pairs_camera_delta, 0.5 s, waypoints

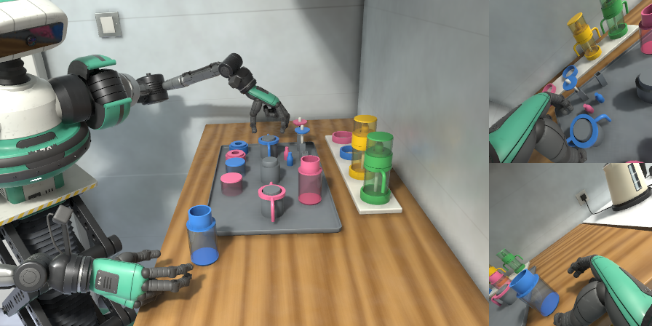R -138 185 756, 63 -1 77, 75 23 -62, 74, tips 15 2 124, 24 91 125, 6 92 125, -10 40 66, -21 39 60. L 74 -105 1260, 6 91 41, -100 2 9, 71, tips 15 -4 125, 24 -89 125, 6 -90 125, -10 -40 66, -21 -39 59. Base. Camera 516, -5 -91 -41

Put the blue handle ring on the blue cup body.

R: position x=+0 y=+0 z=+0 thumb thumb_x=+0 thumb_y=+0 thumb_z=+0 index index_x=+0 index_y=+0 index_z=+0 middle middle_x=+0 middle_y=+0 middle_z=+0 ring ring_x=+0 ring_y=+0 ring_z=+0 little little_x=+0 little_y=+0 little_z=+0 | L: position x=+0 y=+27 z=+7 rotation rx=+0.2 ry=+0.1 rz=+0.0 grip=+1 thumb thumb_x=+0 thumb_y=+0 thumb_z=+0 index index_x=+0 index_y=+0 index_z=+0 middle middle_x=+0 middle_y=+0 middle_z=+0 ring ring_x=+0 ring_y=+0 ring_z=+0 little little_x=+0 little_y=+0 little_z=+0 | base forward=+0 left=+0 turn_left=+0.0
